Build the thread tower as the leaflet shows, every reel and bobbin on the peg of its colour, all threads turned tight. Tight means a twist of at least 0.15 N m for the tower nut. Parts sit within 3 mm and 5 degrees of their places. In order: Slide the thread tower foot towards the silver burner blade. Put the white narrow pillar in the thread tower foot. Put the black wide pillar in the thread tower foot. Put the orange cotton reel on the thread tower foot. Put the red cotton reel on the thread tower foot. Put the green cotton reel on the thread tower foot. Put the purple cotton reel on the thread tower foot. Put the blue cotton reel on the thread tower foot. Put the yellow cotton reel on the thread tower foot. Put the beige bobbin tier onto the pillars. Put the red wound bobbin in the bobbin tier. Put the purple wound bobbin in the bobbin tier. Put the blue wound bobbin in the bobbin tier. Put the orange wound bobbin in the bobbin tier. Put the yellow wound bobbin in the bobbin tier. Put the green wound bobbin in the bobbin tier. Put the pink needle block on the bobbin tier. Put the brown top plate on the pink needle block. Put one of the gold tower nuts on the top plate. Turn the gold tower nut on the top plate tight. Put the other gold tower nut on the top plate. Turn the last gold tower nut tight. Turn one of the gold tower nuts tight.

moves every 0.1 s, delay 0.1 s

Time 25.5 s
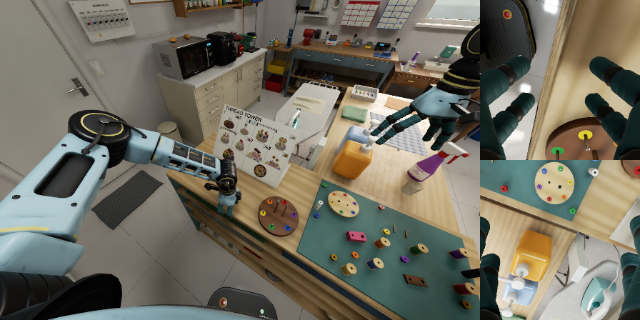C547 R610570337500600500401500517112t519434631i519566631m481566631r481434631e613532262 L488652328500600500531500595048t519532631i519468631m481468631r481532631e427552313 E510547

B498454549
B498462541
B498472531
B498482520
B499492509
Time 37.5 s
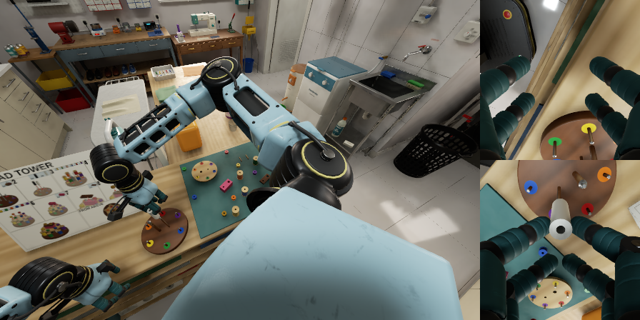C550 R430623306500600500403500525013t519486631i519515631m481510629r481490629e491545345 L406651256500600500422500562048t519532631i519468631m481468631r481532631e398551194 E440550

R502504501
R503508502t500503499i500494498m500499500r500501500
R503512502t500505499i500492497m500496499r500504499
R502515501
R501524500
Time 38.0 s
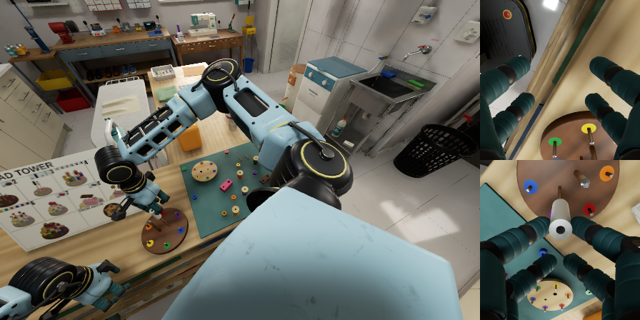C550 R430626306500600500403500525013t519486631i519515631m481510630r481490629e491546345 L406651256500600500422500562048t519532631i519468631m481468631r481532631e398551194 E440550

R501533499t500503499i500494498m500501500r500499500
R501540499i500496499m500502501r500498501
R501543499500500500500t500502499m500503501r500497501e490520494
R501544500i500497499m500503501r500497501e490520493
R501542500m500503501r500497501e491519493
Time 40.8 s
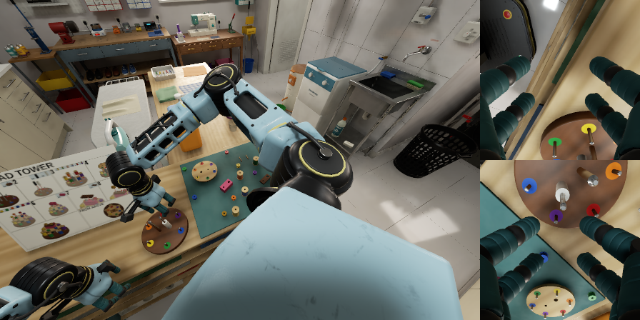C550 R432630308499600500403499525032t519476631i519524631m481524631r481476631e492548346 L406652256501600500422501562048t519532631i519468631m481468631r481532631e399551194 E440550

R554493542e564497522
R558503545500501500500e567502517
R558509544
R558510543500502499500
R558512543
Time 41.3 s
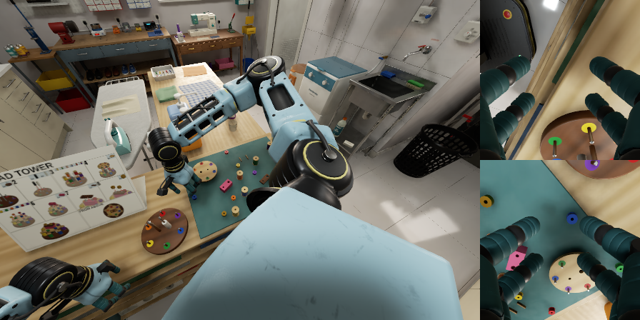C550 R453628325499600500404499527032t519476631i519524631m481524631r481476631e517547354 L406652256500600500422500562048t519532631i519468631m481468631r481532631e398551194 E440550

R558512544
R558512544500501499500
R558512544
R559512543501501499500
R559512543501502499500
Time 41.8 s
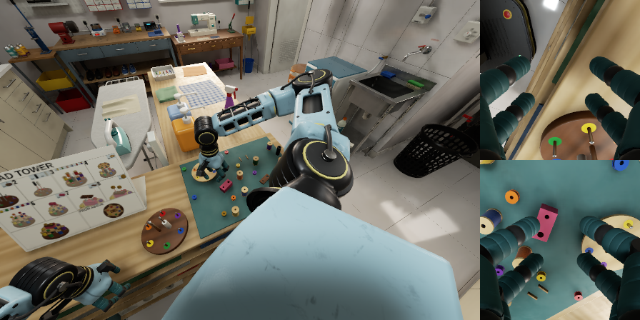C550 R476632344499600499404500528032t519476631i519524631m481524631r481476631e546552351 L406652256501600500422500562048t519532631i519468631m481468631r481532631e398552194 E440550

R559511544
R558511544
R558511544501501499500
R558511544501501499500e530506476
R559512544e524505479
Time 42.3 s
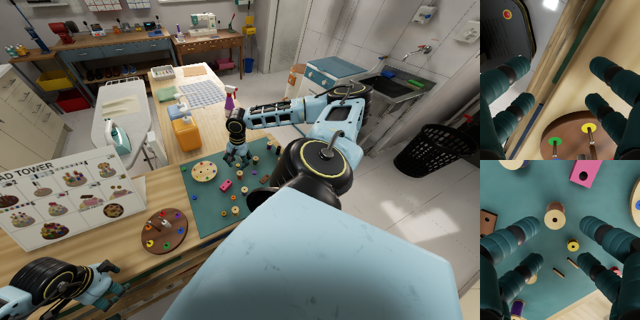C550 R498637362499600499405500530032t519476631i519524631m481524631r481476631e566556341 L405652256500600500422500562048t519532631i519468631m481468631r481532631e398552194 E440550

R559512544501502499500e519505482
R559512544e514503486
R559511544e509501491
R559511544501501499500e505503494
R558511544
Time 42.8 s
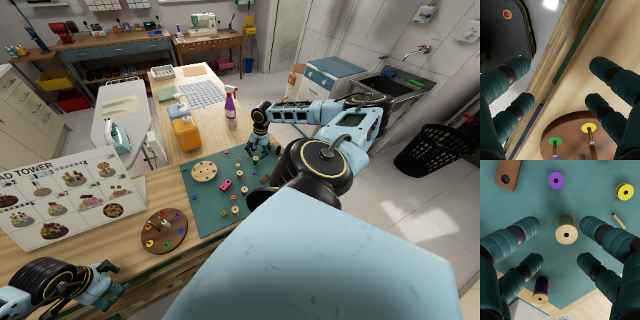C550 R521641380500600499405500532032t519476631i519524631m481524631r481476631e574557333 L405651256500600500422500562048t519532631i519468631m481468631r481532631e398551194 E440550

R558511544501501500500
R559511544501501499500
R559510544501502499500
R553509540
R544507533
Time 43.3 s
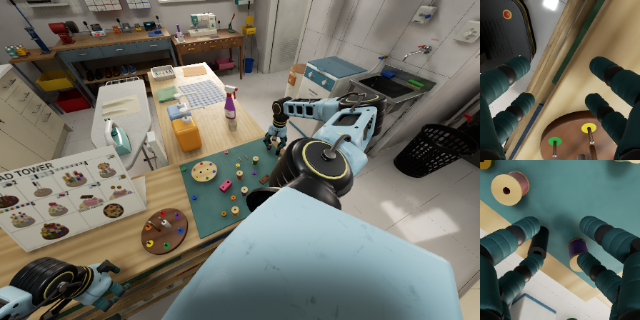C550 R544647399499600498406500534032t519476631i519524631m481524631r481476631e572559335 L405652256500600500422500562048t519532631i519468631m481468631r481532631e398552194 E440550

R531504523
R518501513
hold
hold
R502499499
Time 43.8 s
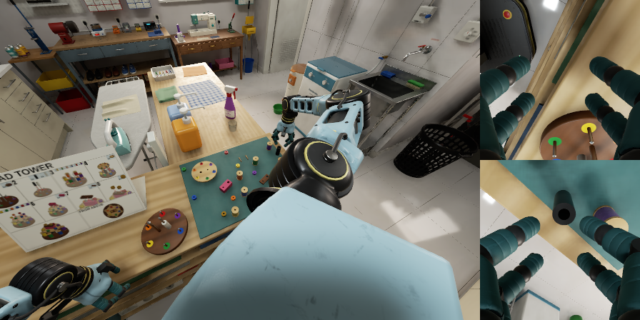C550 R554649406500600499406500534032t519476631i519524631m481524631r481476631e567559339 L405652255500600500422500562048t519532631i519468631m481468631r481532631e398552194 E440550

hold
hold
R499502498501500500500
R497505498
R496512497
R497517498e486495510
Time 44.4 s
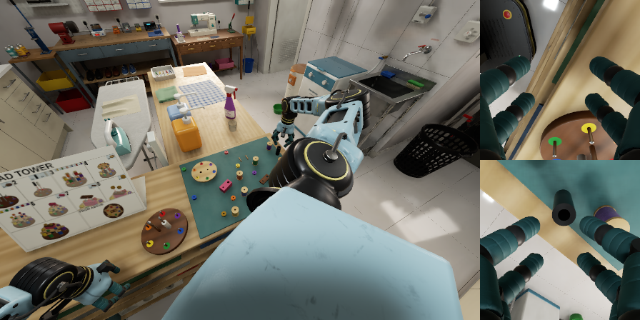C550 R554650406500600500406500534032t519476631i519524631m481524631r481476631e567559340 L405652256500600500422500562048t519532631i519468631m481468631r481532631e398552194 E440550

R499517498e484495512
R500513499
R501507499
hold
hold
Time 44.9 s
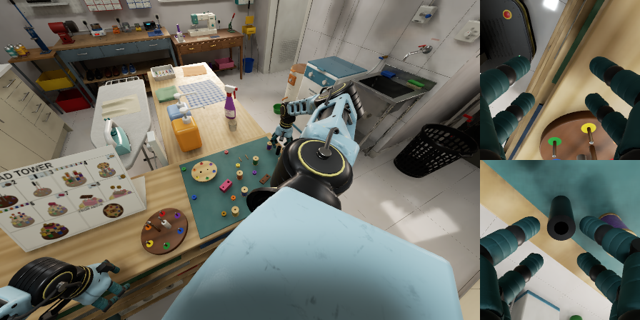C550 R553655406500600500406500534032t519476631i519524631m481524631r481476631e562557343 L405651255500600500422501562048t519532631i519468631m481468631r481532631e398551194 E440550

Rt500505500i500495500m500495500r500504500
hold
Rt500505500i500495500m500495500r500504500
Rt500505500i500495500m500495500r500504500
Ri500496500m500496500r500504500
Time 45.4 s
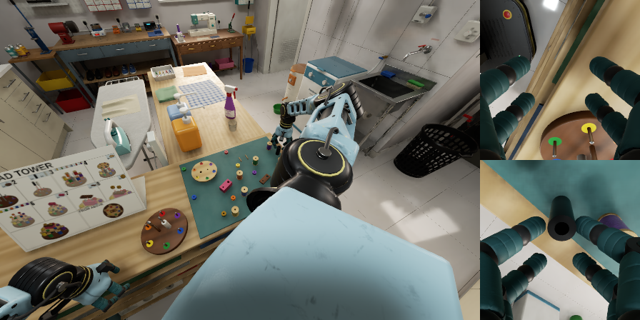C550 R553656407500600500406500534022t519481631i519519631m481519631r481480631e561557343 L405651256500600500422500562048t519532631i519468631m481468631r481532631e398551194 E440550

Rt500501500m500498500r500502500
Rt500505498i500490497m500492497r500508498
Rt500510496i500484493m500485494r500514494
Rt500511496i500483493m500485494r500515494
Rr500510496
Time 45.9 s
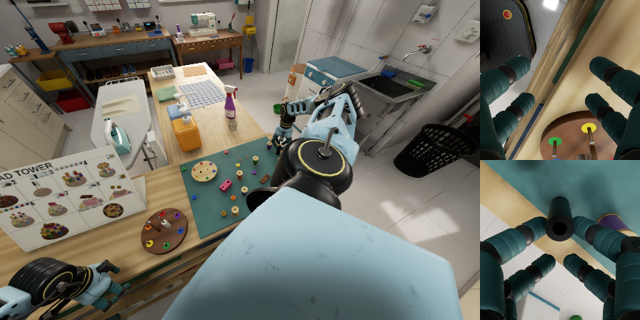C550 R553656407500600500406500534015t519484631i519516631m481508628r481491628e561557343 L405651256500600500422500562048t519532631i519468631m481468631r481532631e398551194 E440550

Rt500509497i500487495m500497499r500503499
Rt500508498i500488496m500499500r500501500
Rt500507498i500490496m500500501r500500501
Rt500506498i500491497m500501501r500499501
Rt500505499i500492498m500502501r500498501
Rt500504499i500494498m500504501r500496501
Rt500503499i500495498m500505501r500495501
R499498497t500502499i500496498m500505501r500495501
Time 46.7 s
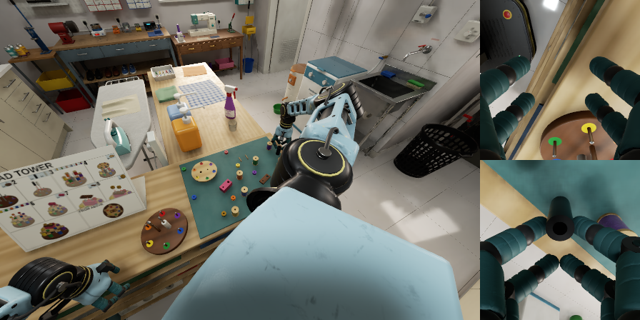C550 R553656406500600500406500534016t519484631i519516631m481508629r481491629e562557343 L405651256500600500422500562048t519532631i519468631m481468631r481532631e398551194 E440550

Ri500497499m500504501r500496501
Rt500503499i500495498m500501500r500499500
Rt500506498i500490497m500495499r500505499
R500498498t500509497i500486495m500491497r500509497
Ri500486495m500491497r500509497
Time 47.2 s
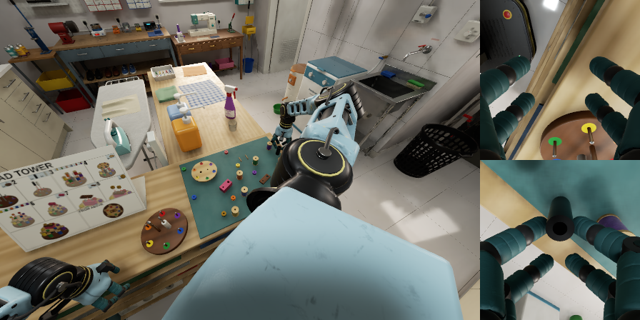C550 R553655406500600500406500534017t519484631i519517631m481512629r481487629e562557343 L405651256500600500422500562048t519532631i519468631m481468631r481532631e398551194 E440550

Rt500508497i500488495m500495498r500504498
R499494497t500505498i500491497m500501500r500499500
R498484496t500504499i500493498m500504501r500496501
R490475489500497500500t500503500i500494499m500505502r500496502e519493487
R478467480500492500500t500504499i500494498
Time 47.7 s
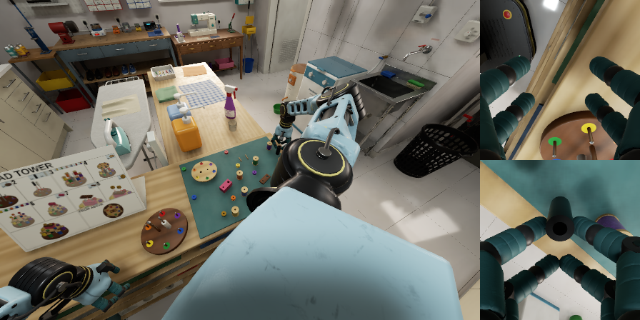C550 R553654406500600500406500534016t519484631i519516631m481507628r481491628e563557342 L405651255500600500422501562048t519532631i519468631m481468631r481532631e398551194 E440550

R464466470500487500500m500501501
R454471463501484500500t500503498i500495498m500501500r500498500
R448478459501482500500t500502499m500502500r500497500
R445484457500481500500i500496499m500503501r500497501
R445487456499481500500t500504499i500493498m500499500r500501500
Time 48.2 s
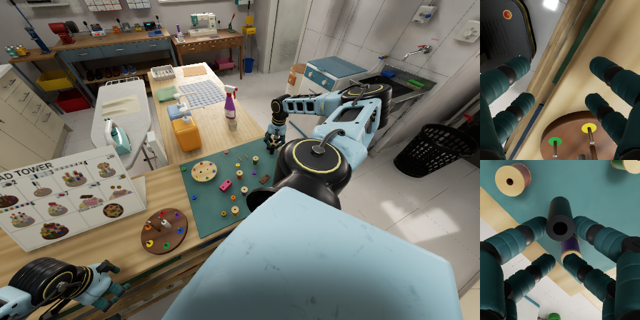C550 R539642395500600501402500518017t519484631i519517631m481511629r481487629e573553335 L405651256500600500422501562048t519532631i519468631m481468631r481532631e398552194 E440550

R444489455499481501500t500508498i500488496m500494498r500507498e499500500
R445489455499481501500t500509497i500487495m500491497r500509497e496502504
R444489455499481501500m500494497e492503508
R444489455499481501500t500506498i500490497m500499500r500501500
R444489455499481501500t500504499i500492498m500503501r500497501
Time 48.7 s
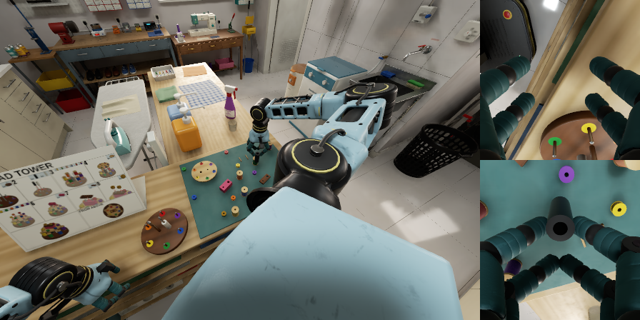C550 R516638378500600501400501491015t519485631i519516631m481506628r481492628e573552335 L405651256500600500422501562048t519532631i519468631m481468631r481532631e398552194 E440550

R445489455499481500500t500503499i500494498m500504501r500495501
R445489455499481500500i500495499m500505502r500495502
R445489455499481500500t500502500r500495502
R445489455499481501500m500503501r500497501
R445489455499481501500i500495498
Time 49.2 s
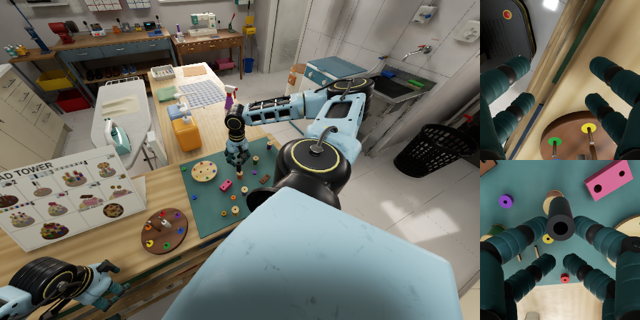C550 R494633360501600501406501465017t519484631i519517632m481511630r481487630e564553342 L405651256500600500422500562048t519532631i519468631m481468631r481532631e398551194 E440550

R445489455500481501500i500496498
R445488455500481501500i500497499m500502500r500499500
R445489456500481501500t500502499e442500520
R445488456500481500500r500498500
R446488456500481500500
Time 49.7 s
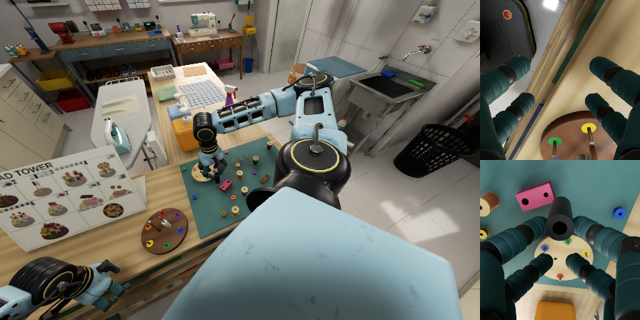C550 R471629342500600501419500441017t519484632i519517631m481513630r481485630e544554352 L405651256500600500422500562048t519532631i519468631m481468631r481532631e398551194 E440550

R446488456500482500500t500504499i500494498m500498500r500502500
R446489456499481501500t500506498i500491497m500495499r500506499
R445489456499481501500t500507498i500489496m500493498r500507498
R446489456499481501500t500506498i500490497m500495499
R446489455500482501500t500504499i500492498m500499500r500500499e433497484
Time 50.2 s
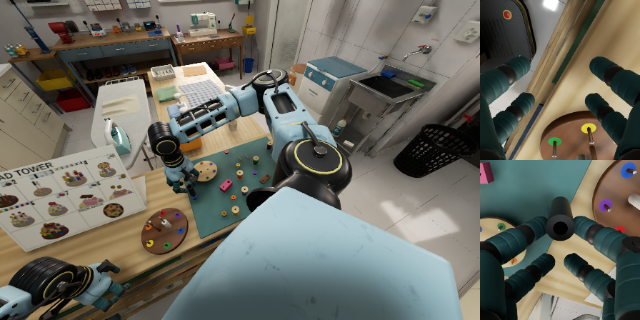C550 R449625325500600500438501422016t519484631i519517631m481510629r481489629e517553354 L406651256500600500422500562048t519532631i519468631m481468631r481532631e398551194 E440550

R446489455500481501500t500503499i500494498m500503501r500497501e435495479
R445490456500481501500t500502499i500495498m500504501r500496501
R445492456500481501500i500496498m500504501r500496501
R452498461500484501500i500497499m500503501r500497501
R463505469500487501500i500495499r500499501
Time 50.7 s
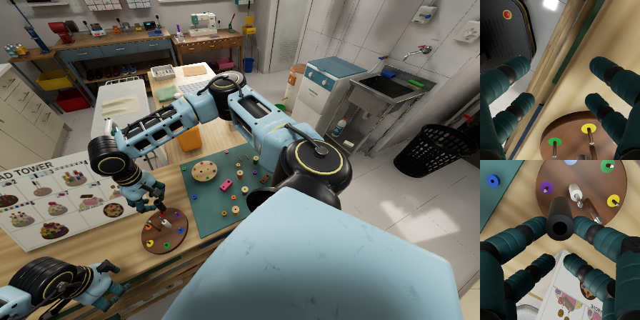C550 R426621307500600500461501408017t519484631i519517631m481511630r481487629e491552345 L406651256500600500422500562048t519532631i519468631m481468631r481532631e398551194 E440550

R477508481499492501500t500505498i500491497m500497498r500503499
R489506491t500506498i500489496m500495498r500505498
hold
R501501499500499501500r500503499
R501500500i500491497
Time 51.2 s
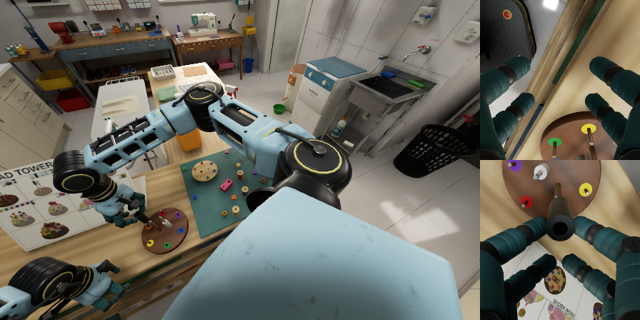C550 R416622299500600500472500404016t519484631i519516631m481509629r481490628e481554338 L406651256500600500422500562048t519532631i519468631m481468631r481532631e399551194 E440550

hold
R501500500t500505499i500492498m500501501r500499501
R502504501t500504499
R503508502i500493498m500502501r500498501
R503511501t500503499i500494498m500502501r500497501
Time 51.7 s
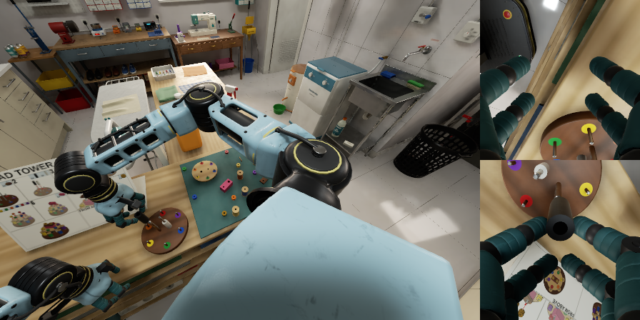C550 R416623299500600500472500404016t519484631i519517631m481509629r481490629e481555338 L406651256501600500422500562048t519532631i519468631m481468631r481532631e399551194 E440550

R502512501i500495498m500503501r500497501
R501516500t500502500i500496499m500503501r500496501
R501522500m500503501
R501529499i500496499
R501534499i500497499r500498501e496514494
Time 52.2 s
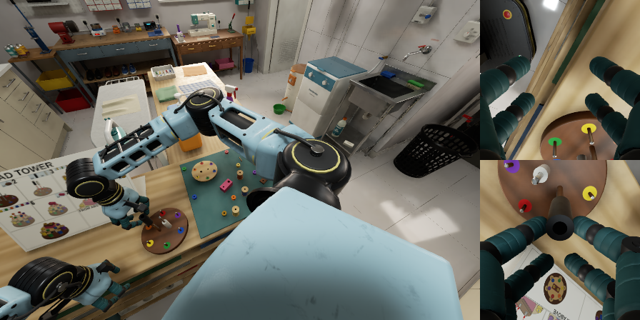C550 R416630300500600500472500404017t519484632i519517632m481512630r481486630e481558338 L406651256500600500422500562048t519532631i519468631m481468631r481532631e398551194 E440550

R502538499t500502499m500502500e495514493
R502539500e495516492
R502539500r500499500
R502536500
R502529500t500503499i500495498m500498499r500502499
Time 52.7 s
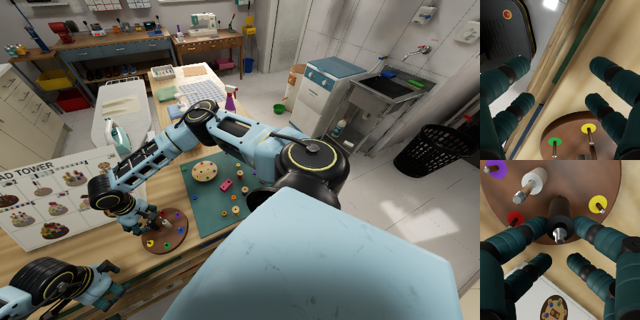C550 R416646299500600500472500404017t519484631i519517632m481514630r481484631e479564335 L406652256500600500422500562048t519532631i519468631m481468631r481532631e399551194 E440550

R501521499t500504499i500493498m500496499r500504499
R501511499t500505498i500492497m500495498r500505498
Ri500491497
Ri500492497m500498499r500502499
Rt500504499i500493498
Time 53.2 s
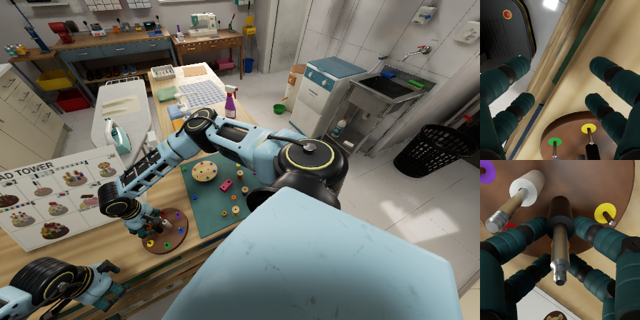C550 R416653299500600500472500404016t519484631i519516631m481510629r481489629e479569333 L406652256500600500422500562048t519532631i519468631m481468631r481532631e399551194 E440550

Rt500505499i500492497r500501500
Ri500491497m500499500
hold
R502500500i500492497
R502500501t500504499i500494498m500502501r500498501
Rt500503499i500495498m500503501r500497501
R502500501t500502499i500496499m500504501r500496501
Rm500503501
hold
Rt500504499i500492498m500498500r500502500
Rt500505498i500489496m500495498r500505498
Rt500503499i500494498m500498499r500502499
Rt500499500i500501500m500502500r500498500
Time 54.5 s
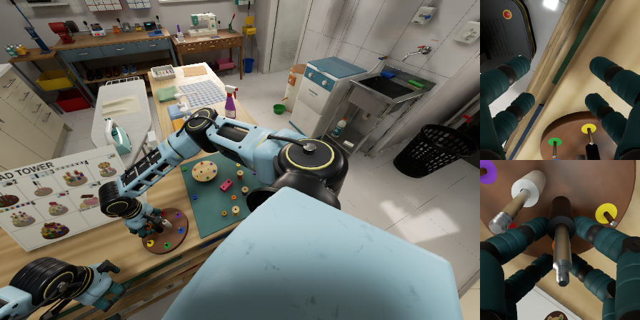C550 R416653300500600500472500404016t519485631i519517631m481510629r481489629e479569334 L406652256501600500422500562048t519532631i519468631m481468631r481532631e399551194 E440550

Rt500497500i500503500m500505501r500495501
Rt500495500i500504500m500507501r500493501
Rt500493500i500507500m500510501r500491501
Ri500505500m500509501r500492501
R501494499t500493500i500506500m500510501r500491501
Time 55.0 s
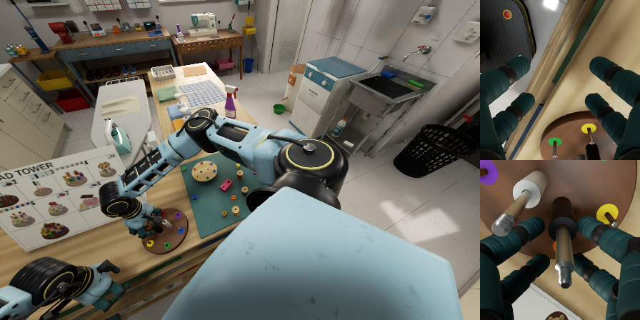C550 R416653300500600500472500404028t519479631i519523631m481518630r481481630e479569333 L406652256500600500422500562048t519532631i519468631m481468631r481532631e399551194 E440550

R501483499
R501469499m500505501
R501455500
R503446501m500502500e504474510
R505441503r500499500e506472511
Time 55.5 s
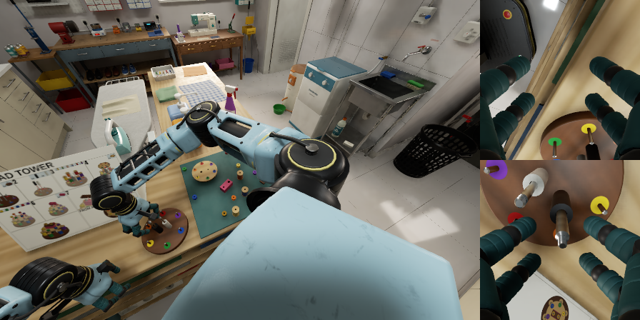C550 R416643300499600500472500404038t519473631i519527631m481526631r481474631e480565335 L406652256501600500422501562048t519532631i519468631m481468631r481532631e399551194 E440550

R516450511e516475517
R532467524e531482525
R547487536e546489531
R555502543
R558512545
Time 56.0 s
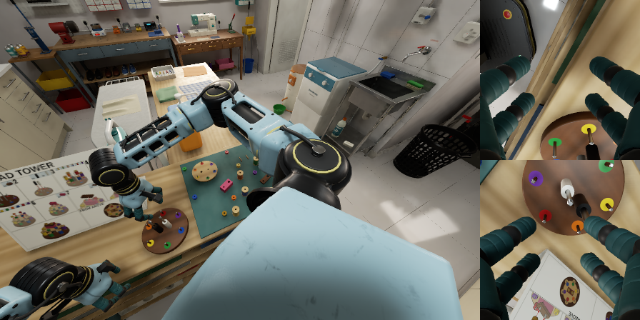C550 R426628308499600500472500404038t519473631i519527631m481527631r481473631e490556344 L406652256501600500422501562048t519532631i519468631m481468631r481532631e399551194 E440550

R558517545
R557519544
R557520544
R556519543
R557520543
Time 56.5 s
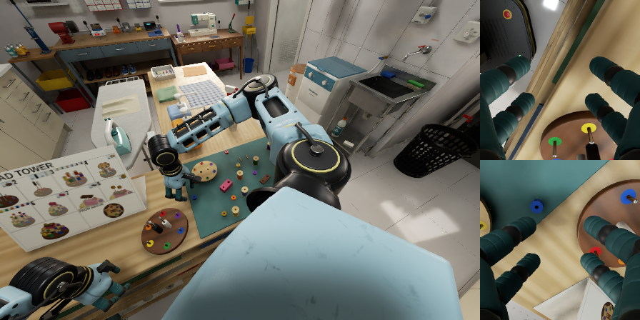C550 R449635327499600500472499404038t519473631i519527631m481527631r481473631e515557353 L406652256501600500422501562048t519532631i519468631m481468631r481532631e398551194 E440550

R556519543
R556519544
R556519543
R556519543
R556519543
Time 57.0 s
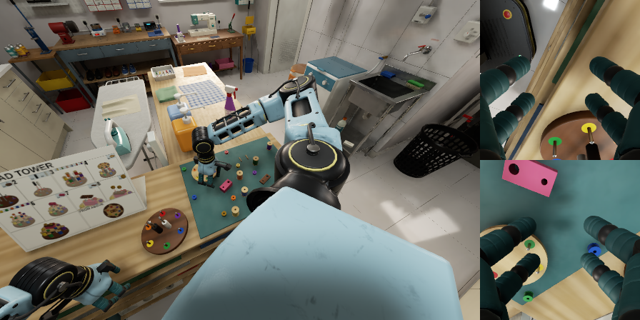C550 R471643345499600499472499404038t519473631i519527631m481527631r481473631e539557353 L406652256500600500422500562048t519532631i519468631m481468631r481532631e398551194 E440550

R556518543
R551516539
R543513532
R529509522
R516505511
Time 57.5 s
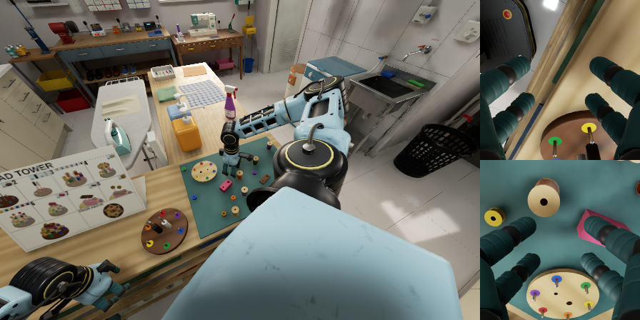C550 R491650362499600499472499404038t519473631i519527631m481527631r481473631e555555347 L405652256500600500422500562048t519532631i519468631m481468631r481532631e398552194 E440550

hold
hold
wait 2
R501499499
hold
R500503498
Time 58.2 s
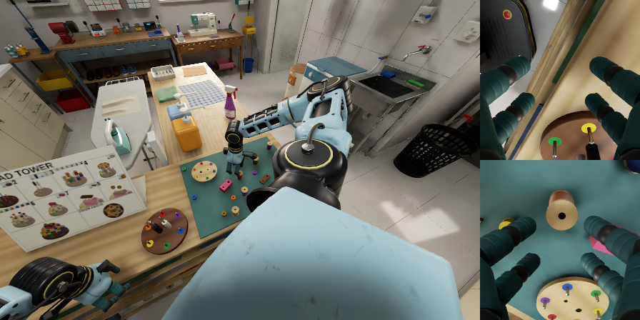C550 R494651364500600500472500404038t519473631i519527631m481527631r481473631e557555347 L405652256500600500422500562048t519532631i519468631m481468631r481532631e398552194 E440550

R499510497501500499500
R499516497
R499519498
R500516499
hold
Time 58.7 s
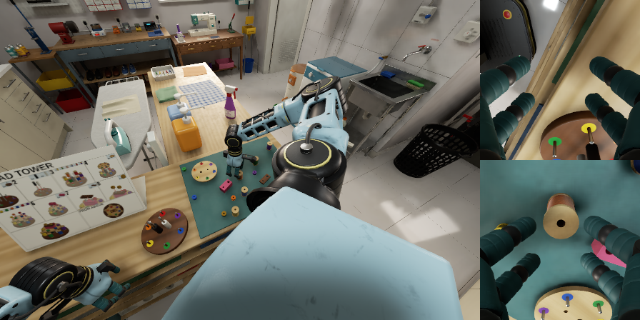C550 R494657363500600500472501404038t519473631i519527631m481527631r481473631e554556348 L405652256500600500422500562048t519532631i519468631m481468631r481532631e398552194 E440550

hold
hold
Rt500504500i500494499m500495500r500504500
hold
Rt500504500r500504500
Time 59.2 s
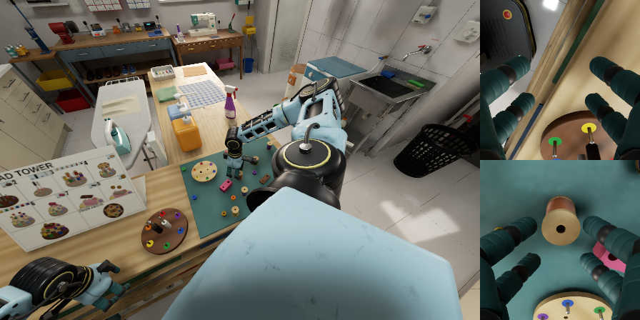C550 R494658363500600501472501404034t519475631i519525631m481525631r481475631e553556348 L405652256500600500422500562048t519532631i519468631m481468631r481532631e398552194 E440550

Rt500504500i500495500m500495500r500504500
Rt500504500m500496500r500504500
Rt500499500i500500501m500499500r500501500
Rt500504499i500493498m500493498r500507498
Rt500509497i500485494m500487495r500513495
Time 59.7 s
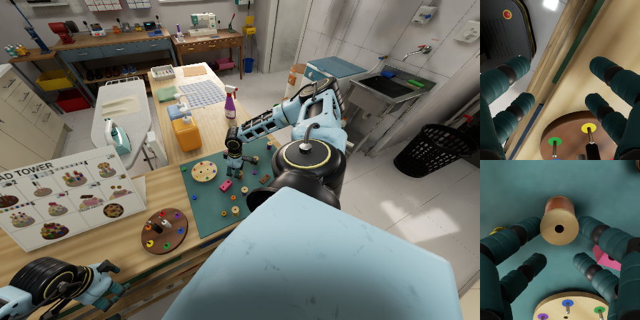C550 R494658363500600501472501404027t519478631i519521631m481520631r481479631e553556348 L405652256500600500422500562048t519532631i519468631m481468631r481532631e398552194 E440550

Rt500513496i500480492m500481493r500519493
Rm500486494r500514495
Rt500513496m500491497r500509497
Ri500482494m500496499r500504499
Rt500511496i500484494m500497499r500503499
